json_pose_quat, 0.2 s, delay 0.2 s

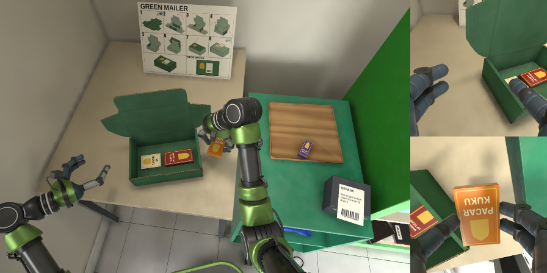R 568 -190 123, 0 -1 -100, -52 -86 1, 45, tips 0 -31 145, 12 31 147, -12 31 146. L 564 215 166, 80 -47 -38, -50 -86 0, 74, tips 0 47 145, 12 -45 147, -12 -45 147. Base. Camera 193 -94 859, 49 -7 -87, -21 -98 -4
{"right": {"position": [0.568, -0.190, 0.123], "rotation": [0.004, 0.963, -0.269, 0.003], "gripper": 0.045, "thumb": [0.000, -0.031, 0.145], "index": [0.012, 0.031, 0.147], "middle": [-0.012, 0.031, 0.146]}, "left": {"position": [0.564, 0.215, 0.166], "rotation": [0.147, 0.801, -0.216, 0.539], "gripper": 0.074, "thumb": [0.000, 0.047, 0.145], "index": [0.012, -0.045, 0.147], "middle": [-0.012, -0.045, 0.147]}, "base": [0.000, 0.000, 0.000]}

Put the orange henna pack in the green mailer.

{"right": {"position": [0.590, -0.052, 0.107], "rotation": [0.000, 0.998, -0.057, 0.001], "gripper": 0.030, "thumb": [0.000, -0.016, 0.142], "index": [0.012, 0.019, 0.144], "middle": [-0.012, 0.019, 0.144]}, "left": {"position": [0.564, 0.215, 0.165], "gripper": 0.075, "thumb": [0.000, 0.046, 0.145]}}
